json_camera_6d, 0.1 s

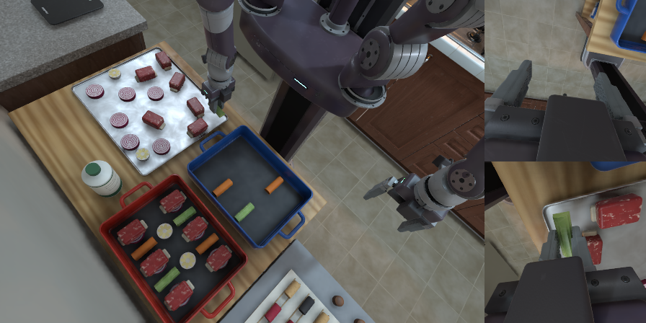R -87 -187 856, -15 41 90, -76 54 -37, 21. L 351 117 610, -15 41 90, -68 -70 21, 94. Base. Camera 774, 15 -41 -90
{"right": {"position": [-0.087, -0.187, 0.856], "rotation": [0.635, 0.736, -0.232, -0.758, 0.536, -0.372], "gripper": 0.021}, "left": {"position": [0.351, 0.117, 0.610], "rotation": [-0.717, 0.582, -0.383, -0.681, -0.703, 0.206], "gripper": 0.094}, "base": [0.000, 0.000, 0.000]}

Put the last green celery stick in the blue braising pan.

{"right": {"position": [-0.070, -0.182, 0.826], "rotation": [0.560, 0.785, -0.266, -0.815, 0.464, -0.347], "gripper": 0.018}, "left": {"position": [0.351, 0.117, 0.610], "rotation": [-0.717, 0.582, -0.384, -0.681, -0.703, 0.206], "gripper": 0.094}, "base": [0.000, 0.000, 0.000]}
